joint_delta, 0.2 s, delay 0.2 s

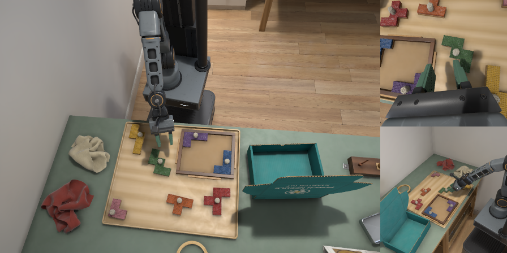R joints -15 -2 137 -97 -4 -89, 461 121 100, 65 25 -72, 37 -93 2, 40. Torso joints 373. Base. Camera 806 371 1066, -41 -15 -90, -23 97 -6

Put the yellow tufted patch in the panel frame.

R699501501434270296500 B500500500
